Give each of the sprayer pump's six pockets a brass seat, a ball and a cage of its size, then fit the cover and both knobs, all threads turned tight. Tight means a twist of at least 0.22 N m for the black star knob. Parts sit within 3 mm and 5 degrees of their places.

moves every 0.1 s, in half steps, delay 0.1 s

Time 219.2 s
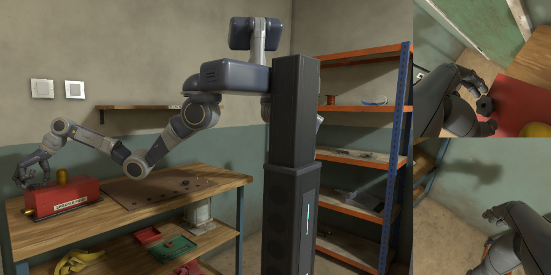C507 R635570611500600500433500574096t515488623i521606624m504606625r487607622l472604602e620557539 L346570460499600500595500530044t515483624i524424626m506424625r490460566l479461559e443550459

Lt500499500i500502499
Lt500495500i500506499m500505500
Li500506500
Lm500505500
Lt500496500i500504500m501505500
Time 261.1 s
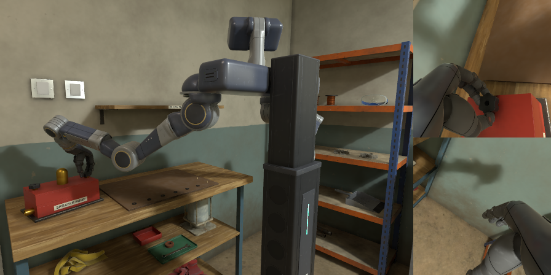C507 R634570611500600500433500574096t515488623i521606624m504606625r487607622l472604602e621557539 L373570497499600501483500401022t516472624i524432626m506439625r490457556l478458551e436542455

L508488499t499502500i500498500m500498500
L506466500t499503500i500497500m500497500
L507444497500498500500t499503500i500496500m500496500
L511438489500488500500t499510500i500490500m501486500r500502504l500502504
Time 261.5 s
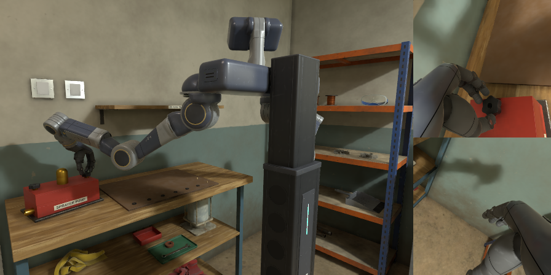C507 R635570611500600500433500574096t515488623i521606624m504606625r487607622l472604602e621557539 L374565498499600501482501402028t516476624i524429626m506436625r490457556l478458551e435541455

L512448482500476500500t499510500m501486500r500501503l500501503
L515466479499468498500i500495500r500502506l501502506
L519484477499464498500l501500503
L519492477500464500500r500500504l500500503
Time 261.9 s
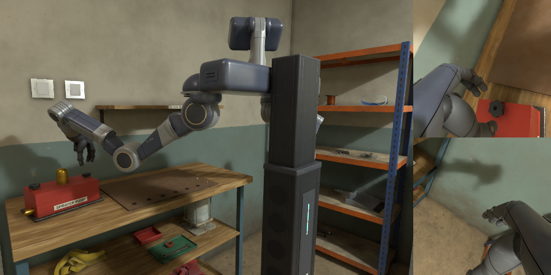C507 R635570611500600500433500574096t515488623i521606624m504606625r487607622l472604602e620557539 L377556494499600500501500400050t515485624i524420626m507421625r490459561l478460556e436543455

L519492477500464500500r500500502l500500502
L520490474500464500500r500500502
L520490476502464499500r500500502
L519492477501464497500r500500502l501500501
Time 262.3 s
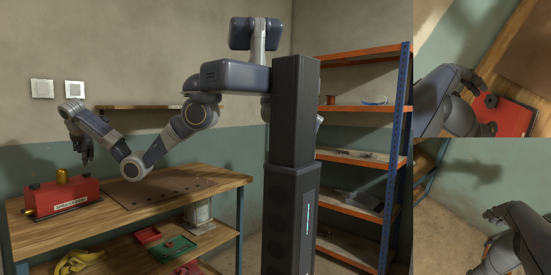C507 R635570611500600500433500574096t515488623i521606624m504606625r487607622l472604602e620557539 L381554489498600500528501404051t515486624i524420626m507421625r490459564l478460558e442551455

L519492477499464498500r500501501
L519492477500464500500r500501501l500501501
L519492477500464500500
L518492475499464498500
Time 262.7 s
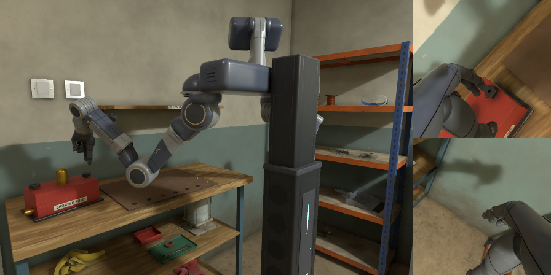C507 R635570611500600500433500574096t515488623i521606624m504606625r487607622l472604602e620557539 L385552485499600501553501415051t515486624i524420626m507421625r490460566l479461559e447557455

L518490475499464498500
L519492477500464500500
L519492477500464500500
L520492476499464498500
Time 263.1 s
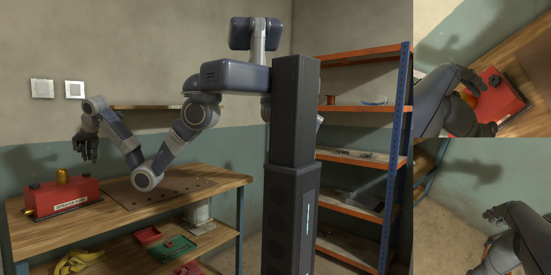C507 R635570611500600500433500574096t515488623i521606624m504606625r487607622l472604602e620557539 L389550480499600500574501433051t515486624i524420626m507421625r490460566l478461560e451560455

L519490477499466498500
L519492477500466500500
L518492475500464500500
L519492477499464498500
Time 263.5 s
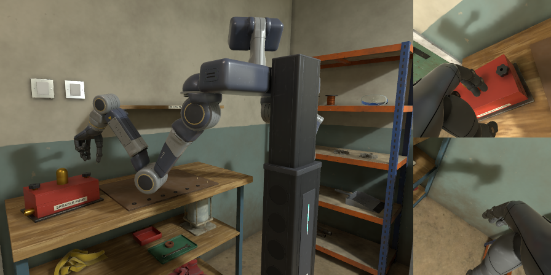C507 R635570611500600500433500574096t515488623i521606624m504606625r487607622l472604602e620557539 L393549476499600500590501456051t515486624i524420626m507421625r490460566l478461560e454562456

L517492478499468498500
L514494481500474500500
L509496485500480500500
L505496491
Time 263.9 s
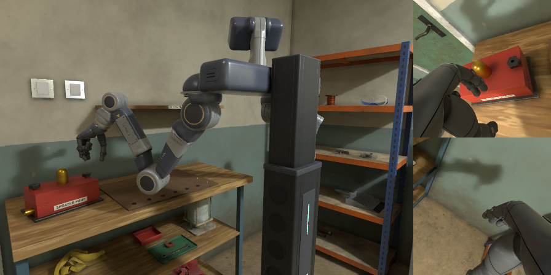C507 R635570611500600500433500574096t515488623i521606624m504606625r487607622l472604602e620557539 L396547472500600500597500477051t515486624i524420626m507421625r490460566l478461560e455563456

hold
hold
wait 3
L498502496
hold
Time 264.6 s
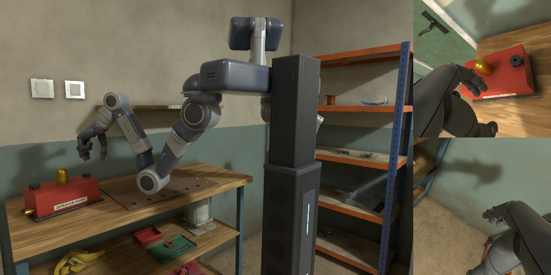C507 R635570611500600500433500574096t515488623i521606624m504606625r487607622l472604602e620557539 L397547471500600500598500479051t515486624i524420626m507421625r490460566l478461560e455563457

hold
hold
hold
hold
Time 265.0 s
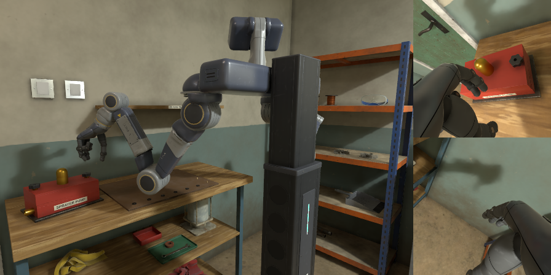C507 R635570611500600500433500574096t515488623i521606624m504606625r487607622l472604602e620557539 L396547471500600500598500479051t515486624i524420626m507421625r490460566l478461560e455563456

hold
hold
hold
hold
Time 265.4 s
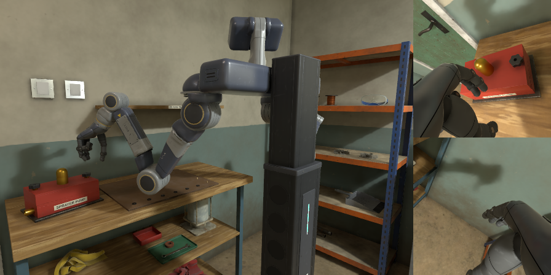C507 R635570611500600500433500574096t515488623i521606624m504606625r487607622l472604602e620557539 L396547471500600500598500479051t515486624i524420626m507421625r490460566l478461560e455563456

done
